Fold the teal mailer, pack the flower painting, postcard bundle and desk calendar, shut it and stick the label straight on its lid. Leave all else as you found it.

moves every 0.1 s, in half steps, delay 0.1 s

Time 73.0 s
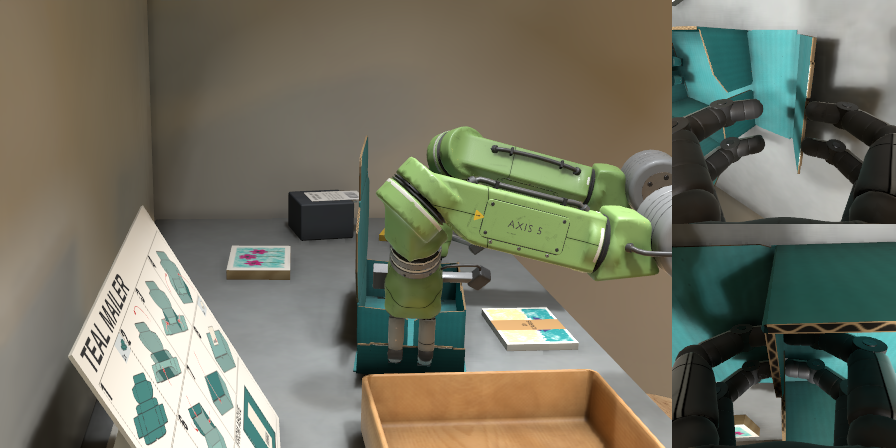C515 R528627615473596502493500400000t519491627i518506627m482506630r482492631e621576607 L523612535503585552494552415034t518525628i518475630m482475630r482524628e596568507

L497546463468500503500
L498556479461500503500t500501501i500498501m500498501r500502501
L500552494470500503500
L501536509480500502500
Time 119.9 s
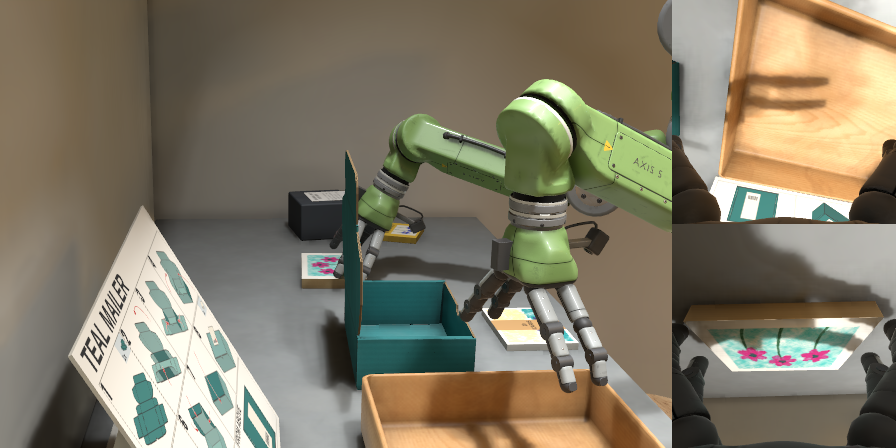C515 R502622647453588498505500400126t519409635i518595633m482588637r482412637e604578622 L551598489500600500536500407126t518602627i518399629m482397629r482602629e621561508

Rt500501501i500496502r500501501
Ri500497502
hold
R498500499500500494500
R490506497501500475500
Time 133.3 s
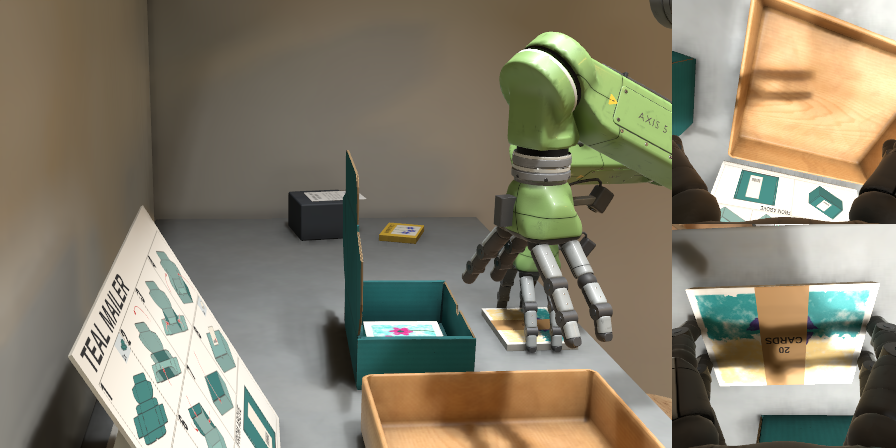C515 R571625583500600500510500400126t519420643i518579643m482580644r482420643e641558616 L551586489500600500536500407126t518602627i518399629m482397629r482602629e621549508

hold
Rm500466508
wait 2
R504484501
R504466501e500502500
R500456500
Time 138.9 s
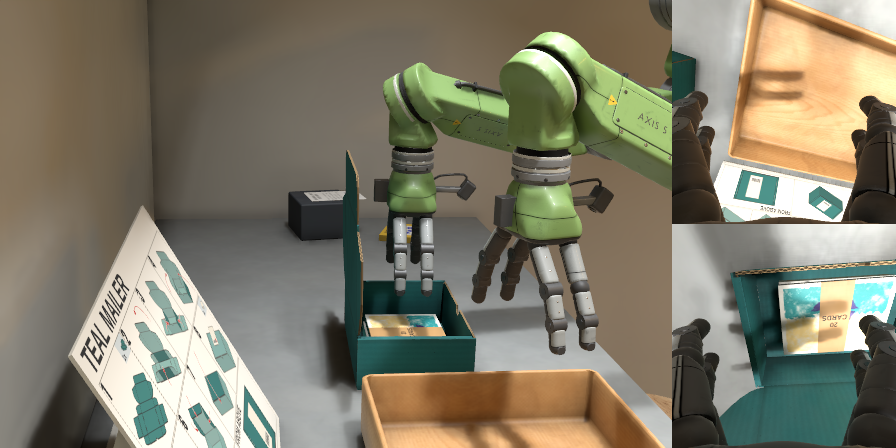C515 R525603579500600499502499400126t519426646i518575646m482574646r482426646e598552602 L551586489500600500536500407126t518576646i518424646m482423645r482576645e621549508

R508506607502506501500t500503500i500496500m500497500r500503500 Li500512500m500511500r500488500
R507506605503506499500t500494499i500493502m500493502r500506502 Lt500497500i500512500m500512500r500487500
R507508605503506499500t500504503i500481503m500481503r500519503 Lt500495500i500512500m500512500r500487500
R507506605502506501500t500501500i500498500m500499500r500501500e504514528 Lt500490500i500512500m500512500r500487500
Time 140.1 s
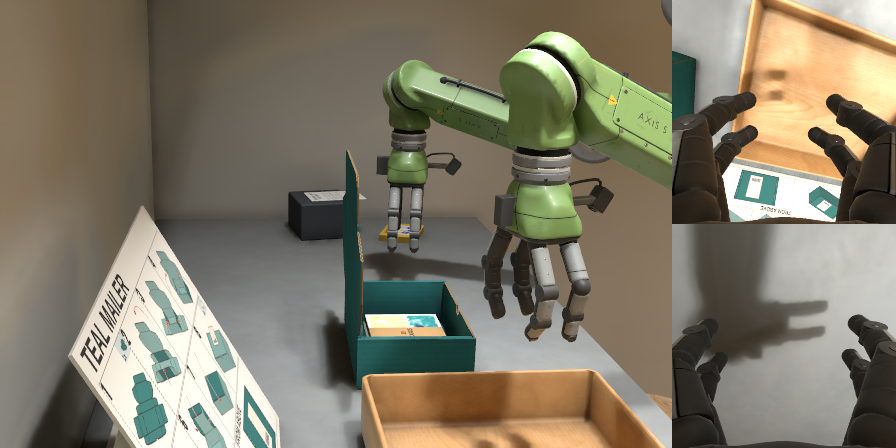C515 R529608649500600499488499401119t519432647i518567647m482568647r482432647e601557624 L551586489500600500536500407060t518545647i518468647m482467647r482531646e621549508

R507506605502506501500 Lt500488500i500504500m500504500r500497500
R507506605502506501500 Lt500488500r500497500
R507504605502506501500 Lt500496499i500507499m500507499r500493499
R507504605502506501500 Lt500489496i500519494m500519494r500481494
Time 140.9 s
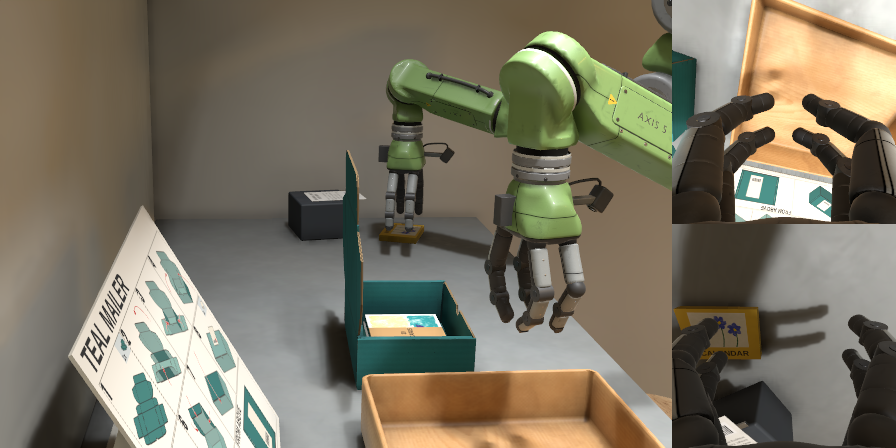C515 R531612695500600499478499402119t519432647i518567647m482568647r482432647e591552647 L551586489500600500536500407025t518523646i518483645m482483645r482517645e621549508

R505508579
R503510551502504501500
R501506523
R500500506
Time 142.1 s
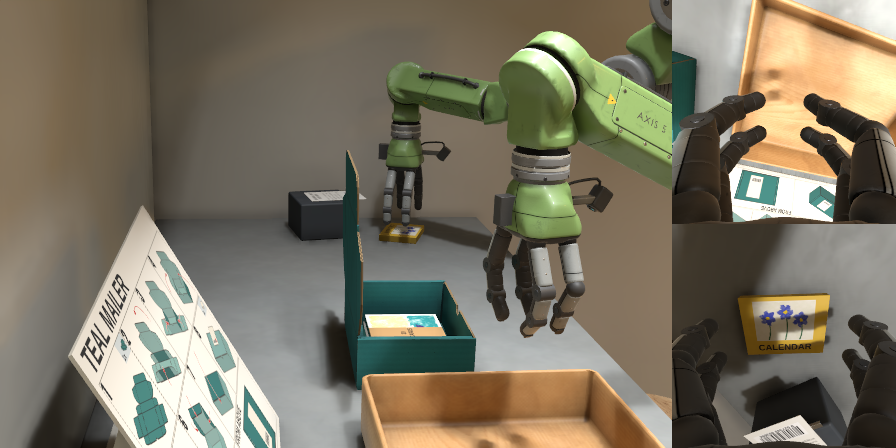C515 R532614713500600500475500403119t519432647i518567647m482568647r482432647e587547659 L551586489500600500536500407034t518525647i518475647m482475647r482525646e621549508

R501512496
R501528498
R501536498
R501534498
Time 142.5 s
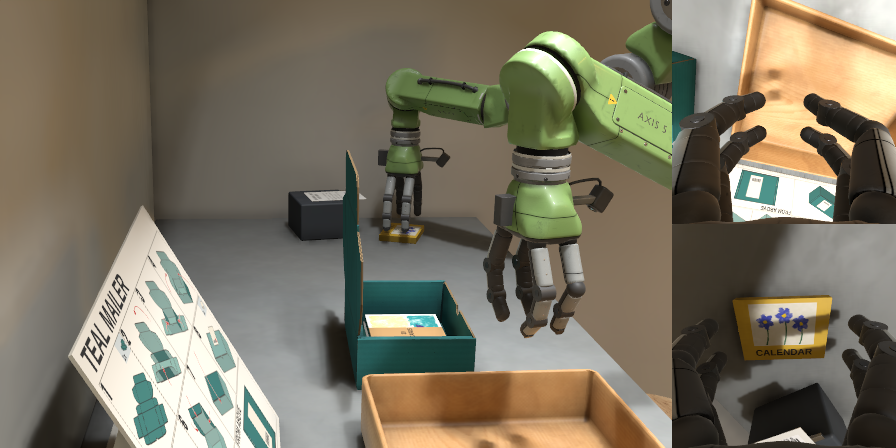C515 R532618713501600499475500403119t519432647i518567647m482568647r482432647e586547659 L551586489500600500536500407034t518525647i518475647m482475647r482525646e621549508

R501526498
R503518499
R503508499
hold
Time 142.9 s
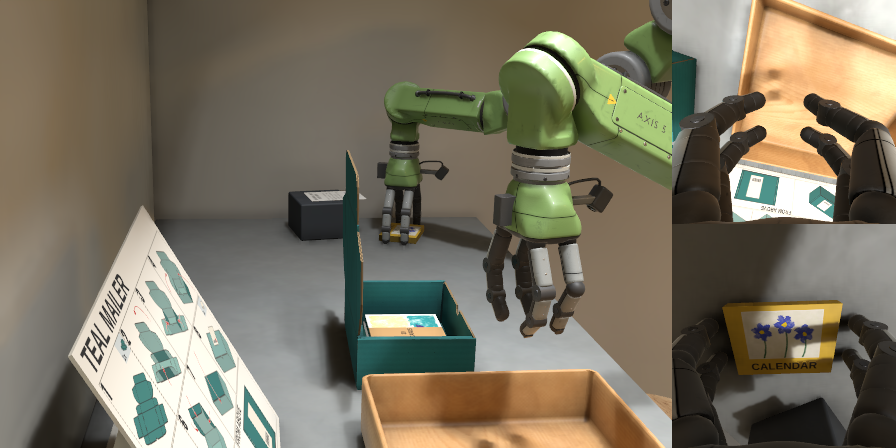C515 R532624713501600499475500403119t519432647i518567647m482568647r482432647e586549659 L551586489500600500536500407034t518525647i518475647m482475647r482525646e621549508

hold
Rt500504500i500498500m500498500r500502500
Rt500509500i500492500m500492500r500508500
Rt500512500i500489500m500488500r500512500
Rt500510500i500489500m500489500r500512500
Ri500490500m500489500r500511500
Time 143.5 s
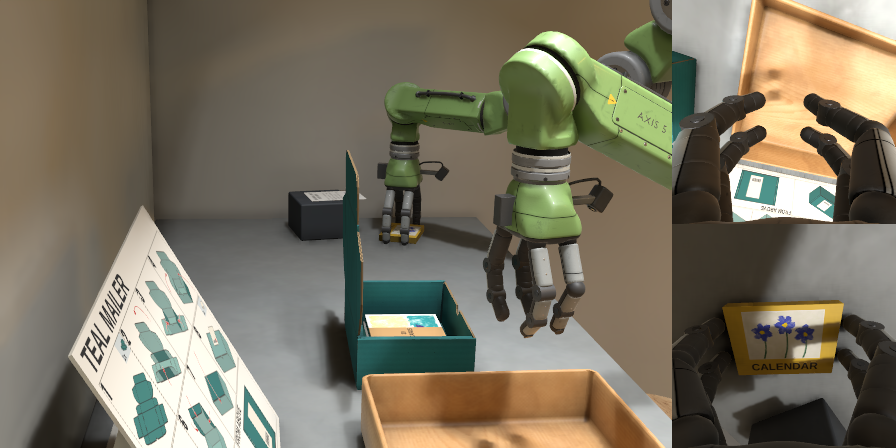C515 R532624713500600500475500403105t519440647i518561647m482561647r482438647e586549659 L551586489500600500536500407034t518525647i518475647m482475647r482525646e621549508

Rt500501500i500496500m500495500r500505500
Rt500497501i500495501m500495501r500506501
Rt500507502i500482501m500482501r500519501
Rt500517501i500470499m500470499r500531499
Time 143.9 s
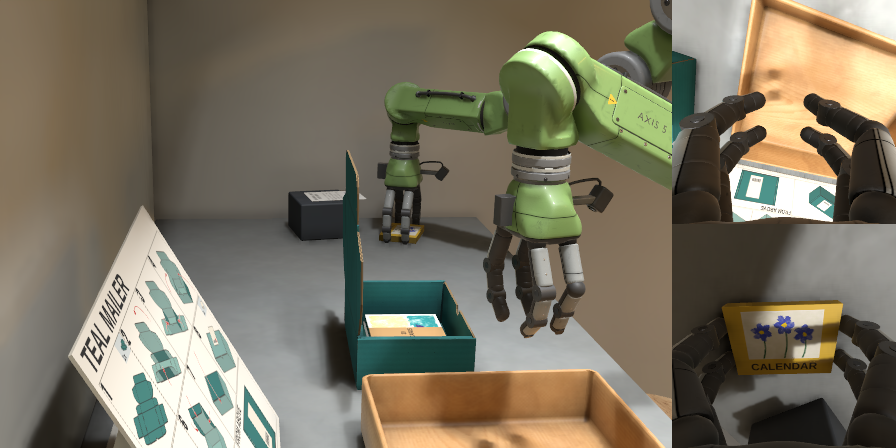C515 R532624713500600500475500403098t519442647i518556647m482556647r482443646e586549659 L551586489500600500536500407034t518525647i518475647m482475647r482525646e621549508

Rt500520501i500466498m500465498r500536498
hold
hold
Rr500536497
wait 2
R503484499
R503470499
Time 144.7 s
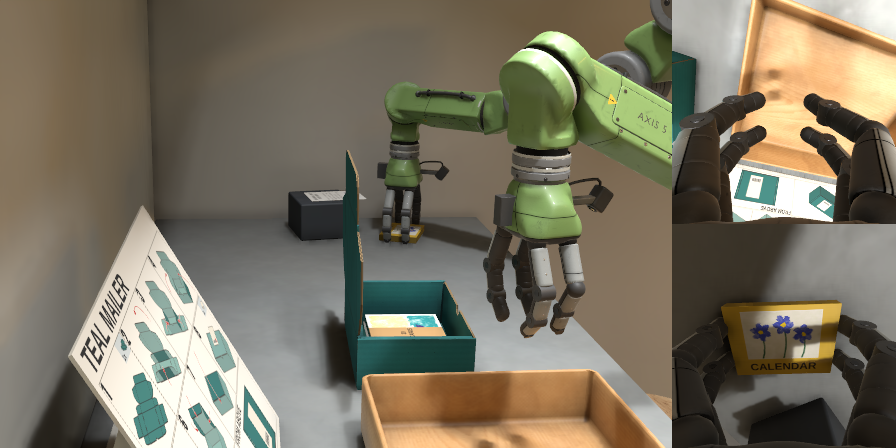C515 R532624713500600499475500403094t519443648i518554647m482554647r482444646e586549659 L551586489500600500536500407034t518525647i518475647m482475647r482525646e621549508

R503460499
R502460492
R499456462500498500500
R499460429500496500500
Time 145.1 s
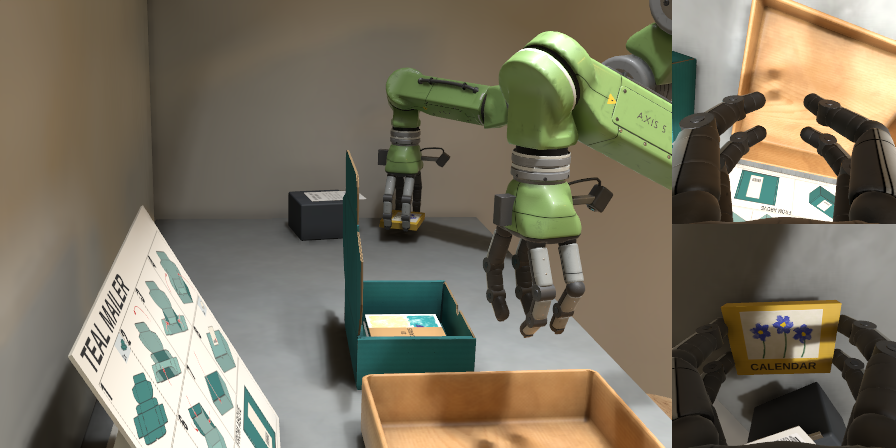C515 R532616712500600500475500403094t519443648i518553647m482554647r482444646e587548658 L551586489500600500536500407034t518525647i518475647m482475647r482525646e621549508

R498472405500494500500e521530439
R495484394500492500500e520532437
R495490389498492499500
R495490389498494499500
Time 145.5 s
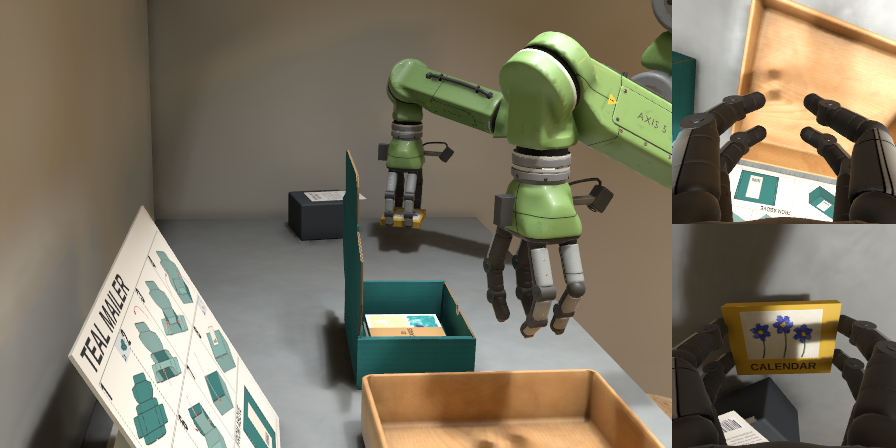C515 R531611692499600501479501402094t519443648i518553647m482554647r482444646e591554645 L551586489500600500536500407034t518525647i518475647m482475647r482525646e621549508

R497492390498494499500
R497492390498494499500
R497492390496494499500
R495490389496494499500
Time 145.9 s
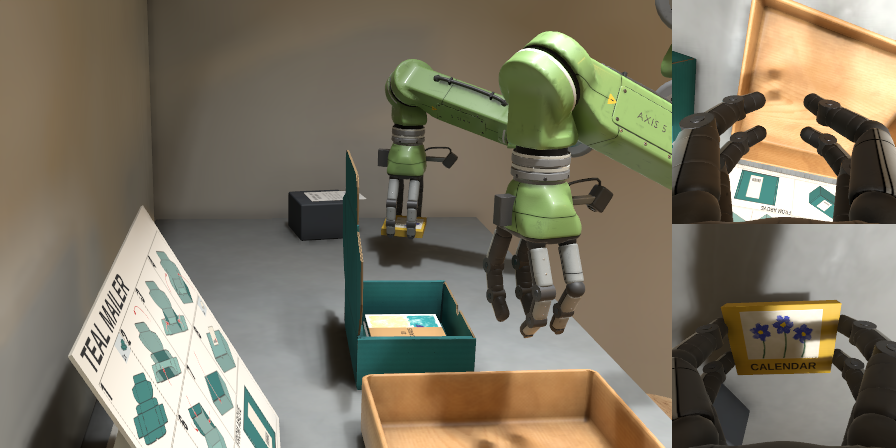C515 R530609668499600501484501401094t519443648i518553647m482554647r482444646e597557633 L551586489500600500536500407034t518525647i518475647m482475647r482525646e621549508

R495490389498492499500
R495492389498492499500
R497492390498494499500
R496492392498494499500
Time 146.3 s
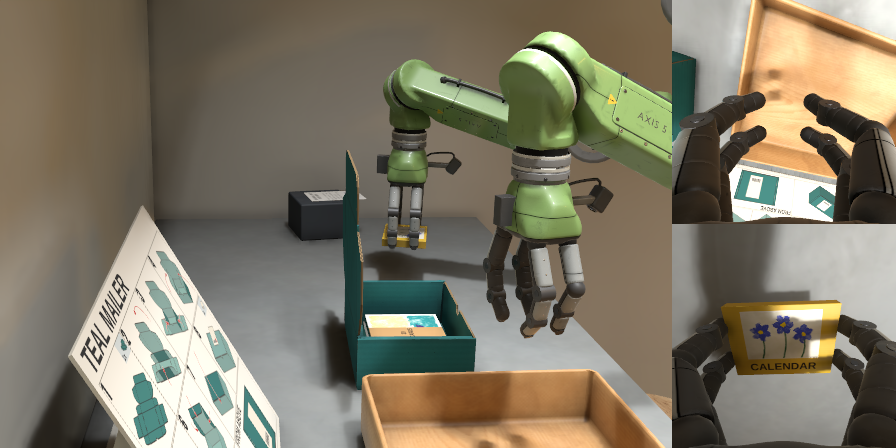C515 R528607645499600501489501401094t519443648i518553647m482554647r482444646e601557623 L551586489500600500536500407034t518525647i518475647m482475647r482525646e621549508

R494492391498494499500
R494490391498494499500
R496490392498494499500e497496470
R496492392498492499500e494498471
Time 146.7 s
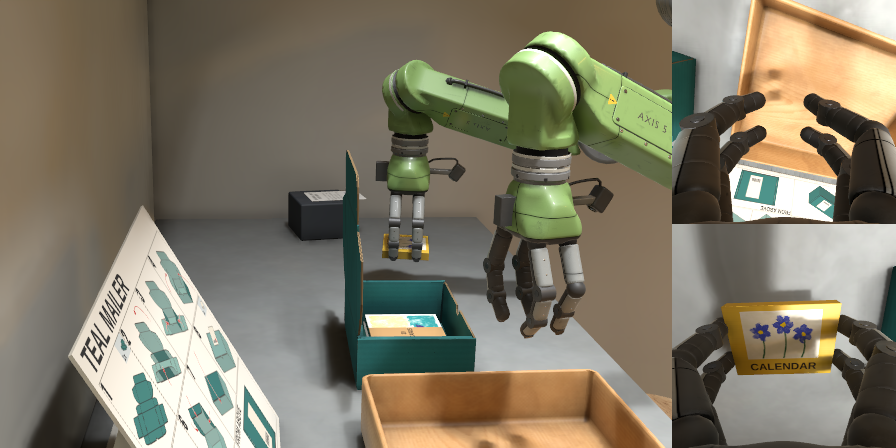C515 R527605622499600501493501400094t519443648i518553647m482554647r482444646e603556615 L551586489500600500536500407034t518525647i518475647m482475647r482525646e621549508

R496492392498492499500e491494470
R496490392498494499500e487490469
R496490392498494499500
R496490392498494499500
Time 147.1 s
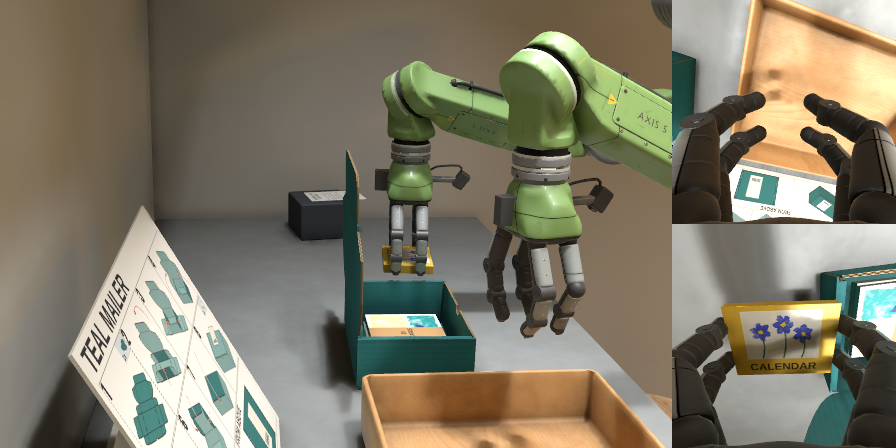C515 R526604599500600501498501400094t519443648i518553647m482554647r482444646e602554609 L551586489500600500536500407034t518525647i518475647m482475647r482525646e621549508

R496490392497494501500
R496490392497494501500
R495492394498494499500
R496490398498494499500
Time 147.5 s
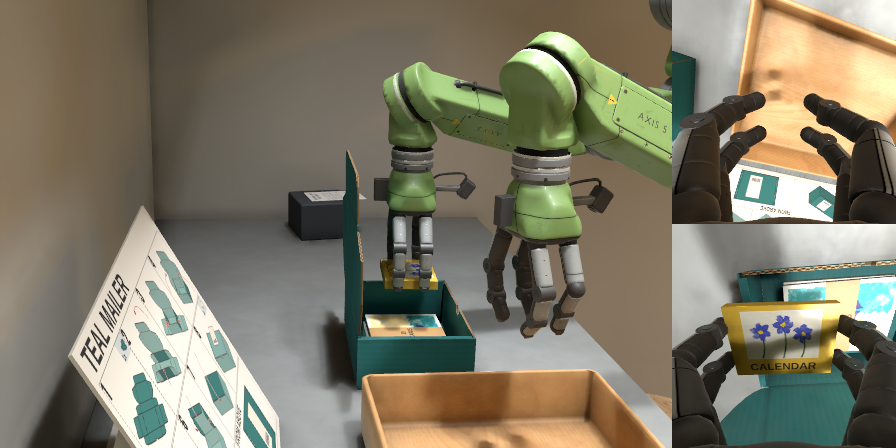C515 R524602575500600501502501400094t519443648i518553647m482554647r482444646e598551601 L551586489500600500536500407034t518525647i518475647m482475647r482525646e621549508

R496492417497494501500
R499498441
R501520469
R502544492500498500500
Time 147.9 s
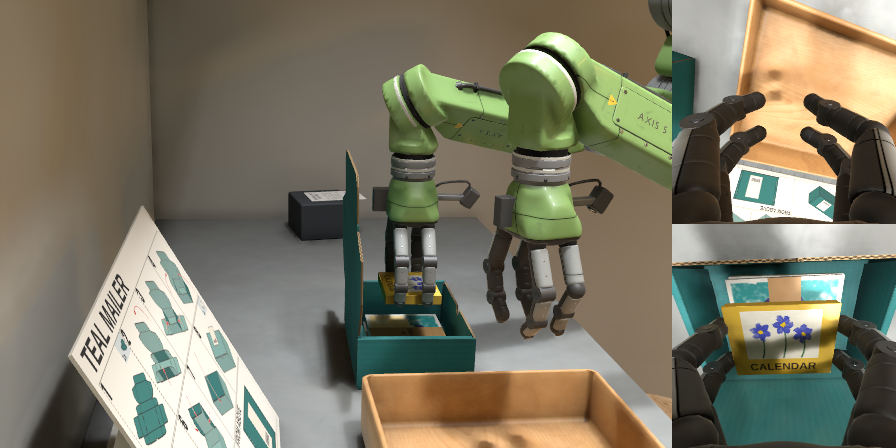C515 R524602559500600500506500400094t519443648i518553647m482554647r482444646e593548593 L551587489500600500536500407034t518525647i518475647m482475647r482525646e621549508

R501556503
R501556504
R501542503
R502524501
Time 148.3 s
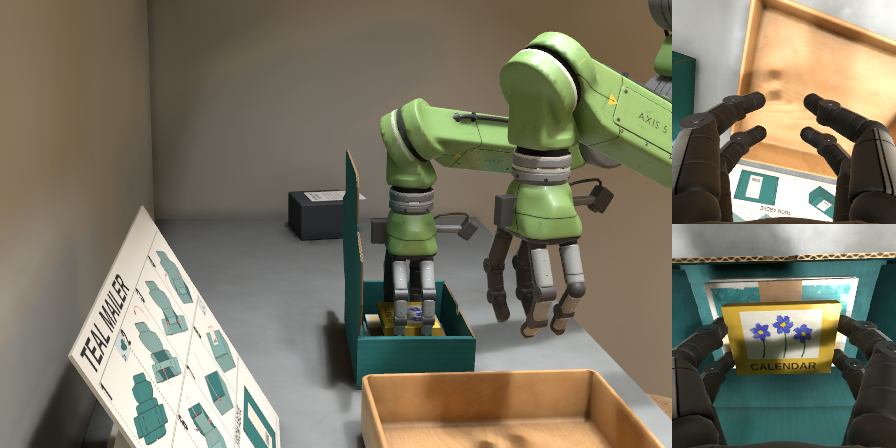C515 R524614558501600500506500400094t519443648i518553647m482554647r482444646e593553592 L551586489500600500536500407034t518525647i518475647m482475647r482525646e621549508

R502510501
hold
hold
hold
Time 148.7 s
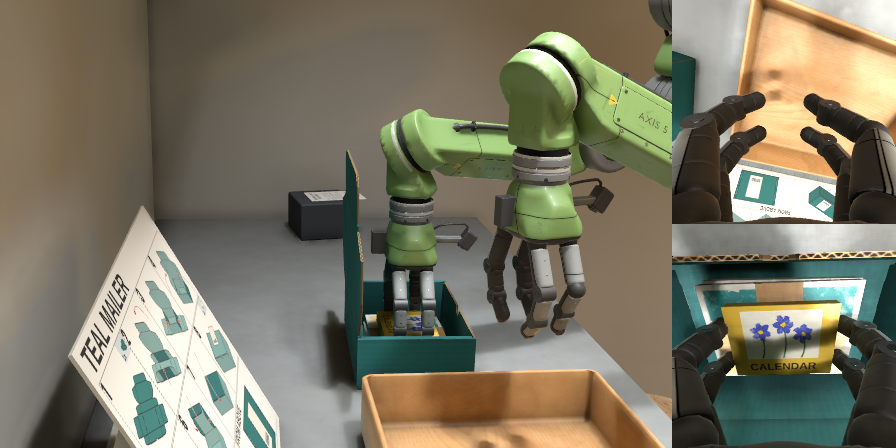C515 R524616558500600500507500400094t519443648i518553647m482554647r482444646e593554592 L551586489500600500536500407034t518525647i518475647m482475647r482525646e621549508

hold
R503498503
hold
hold
R501498503
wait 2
Rt500509501i500484500m500483500r500519501
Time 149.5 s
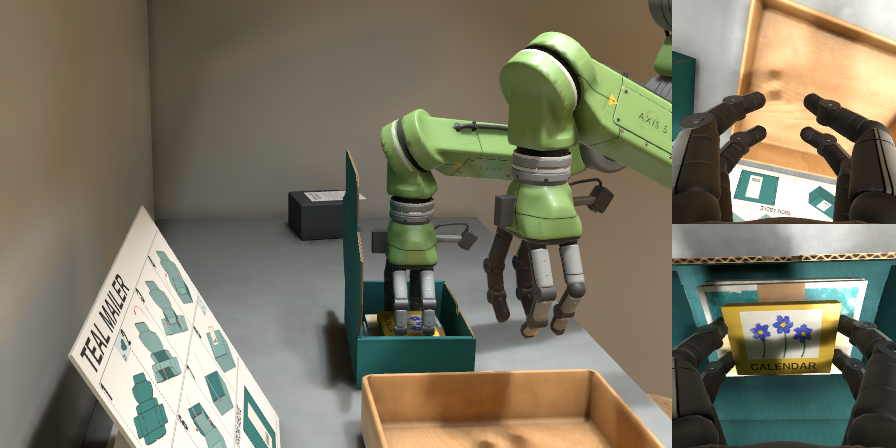C515 R524616559500600500506500400094t519443648i518553647m482554647r482444646e593554592 L551586489500600500536500407034t518525647i518475647m482475647r482525646e621549508

Rt500501500i500500501m500500501r500500501
Rt500499500i500501500m500501500r500499500
Rt500499500i500501500m500502500r500499500
Rt500498500i500501500m500501500r500498500
Rt500497500i500502500m500502500r500498500
Rt500494500i500508500m500507500r500494500
Rt500495499r500495500
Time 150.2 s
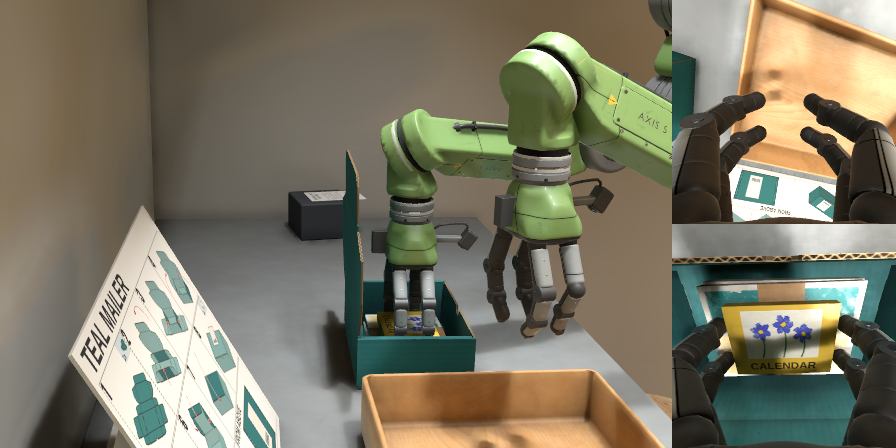C515 R524616559500600500506500400101t519440648i518557647m482557647r482440647e593554592 L551586489500600500536500407034t518525647i518475647m482475647r482525646e621549508

Rt500498499
Ri500502499r500499500
hold
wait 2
R502472501
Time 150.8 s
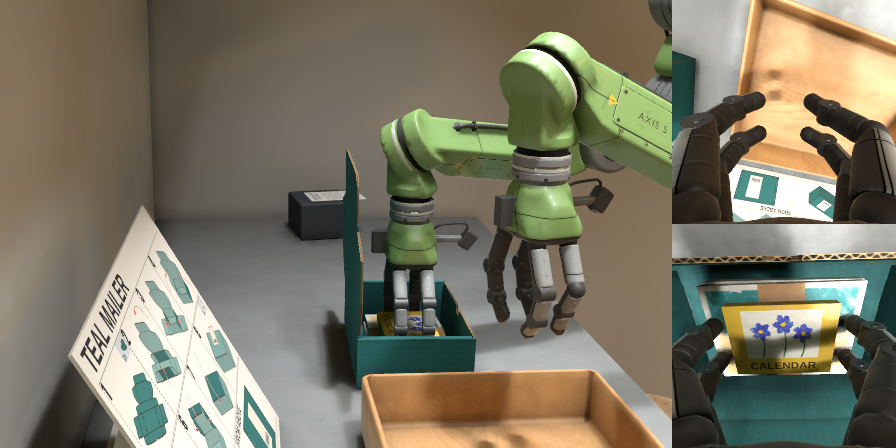C515 R524616559500600500506500400111t519436647i518564647m482563647r482436647e593554592 L551586489500600500536500407034t518525647i518475647m482475647r482525646e621549508

R502444501
R502430501
R503434505497496501500t500503500i500497500m500499499r500502500
R505456518492474506500t500509500i500491500m500493499r500508500e514502517
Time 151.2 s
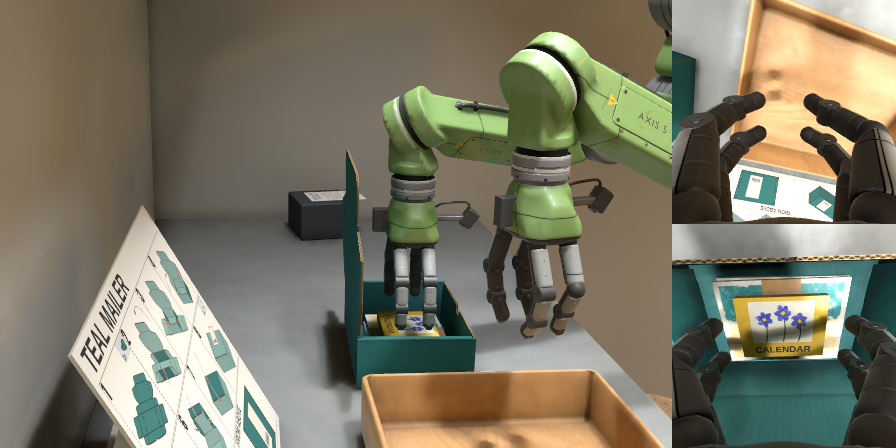C515 R524606559500600500506500400111t519436647i518564646m482563647r482436647e593550592 L551586489500600500536500407034t518525647i518475647m482475647r482525646e621549508

R507482531486452510500t500512500i500488500m500489500r500512500e528530530 L496500499503498499500e498500499
R508494536485444514500i500488500m500488500r500512500 L469502484513484492500e452476479
R506494535485446514500t500506500i500488500m500488500r500512500 L441500467524470484500e409454455
R504498533486448512500t500504500i500488500m500488500r500512500 L426498469532462478500
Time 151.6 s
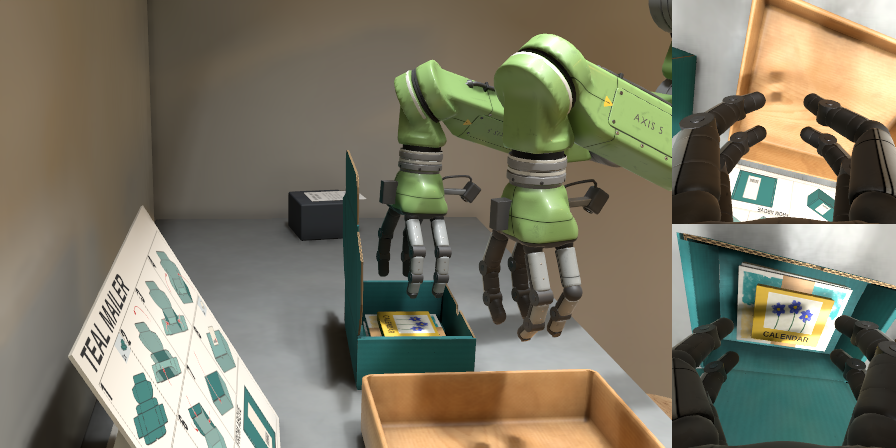C515 R525600564493599490535493407089t519447647i518553646m482554647r482446647e598554598 L548587488503600504541503409034t518525647i518475647m482475647r482525646e617547506

R504498533486444512500t500504500i500488500m500488500r500512500 L422490488536456478500
R508496536483440514500t500506500i500488500m500488500r500512500 L426478517539452476500e407438450
R509492538483440516500t500508500i500488500m500488500r500512500 L437464547539452476500e423452464
R510492541483438516500t500509500i500488500m500488500r500512500 L444456571541452477500e438466477
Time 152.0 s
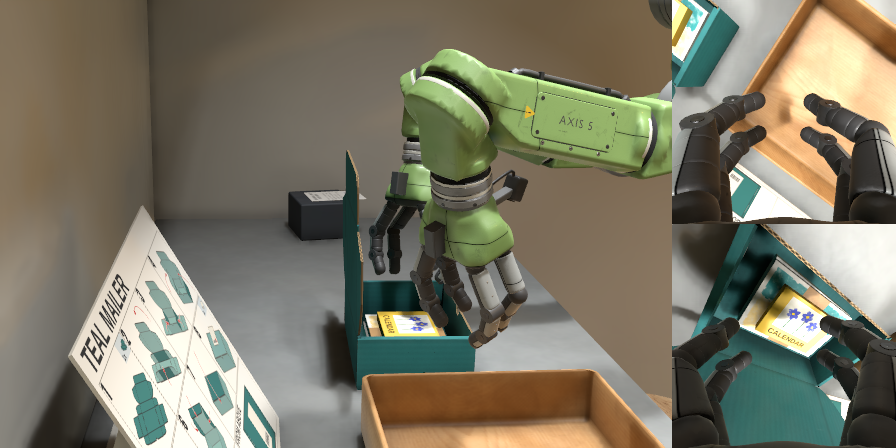C515 R525599570491596475571489430070t519453647i518539646m482540647r482460647e604559604 L532585486515593533568514428034t518525647i518475647m482475647r482525646e595533494

R508492542483436516500t500509500i500490500m500489500r500511500e496506513 L448454580538452478500e452484485
R506494542483436516500t500511500i500495500m500495500r500505500e487506521 L449458583539452476500
R505494539483438516500t500512500i500496500m500496500r500504500 L447460582541452477500
R504496535483444514500t500502499i500497499m500497499r500504499 L447462582541452477500
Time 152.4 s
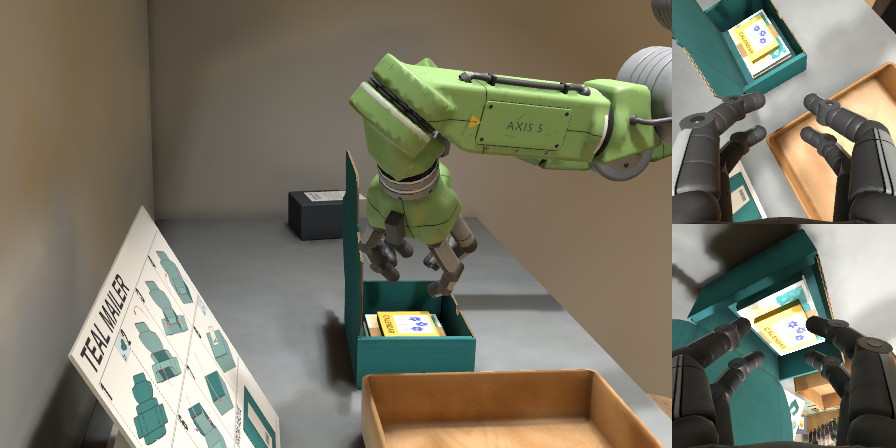C515 R527598578495591459596493471047t519464647i518527646m482527647r482472647e604561610 L520576503514577563591515461034t518525647i518475647m482475647r482525646e584527491

R504496526486456510500t500507498i500487497m500486497r500514497 L449460583539452476500
R503496518491470508500t500504500i500499500m500499500r500501500 L456462574536458478500
Rt500508499i500493498m500493498r500507498 L467470559530466484500
R503498503t500502501i500506502m500506502r500494502 L479480540520476489500
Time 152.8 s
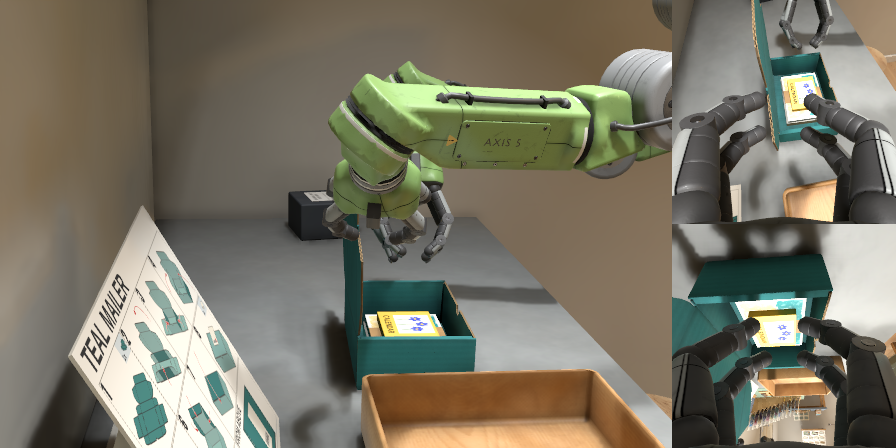C515 R527597584503586450600500505031t519473646i518519645m482519645r482481645e601561613 L509567520502555583600504495034t518525647i518475647m482475647r482525646e581528492

Rm500505501r500495501 L492490519
L501496504504496499500
hold
Ri500501500m500501500r500499500 L502500501
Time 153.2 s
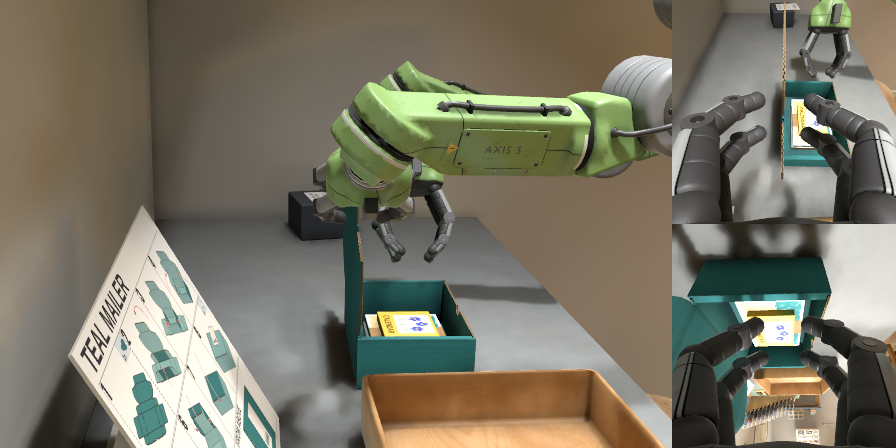C515 R527597584503586450600500506034t519475647i518524647m482525646r482475647e601561613 L505565525495548588600499506034t518525647i518475647m482475647r482525646e582530494

R502508501 L501498511
R502526501e498502499 L501498532e500522515
R502534501e500498500 L500498546e502534521
R504530501e502496501 L500498552e501534523
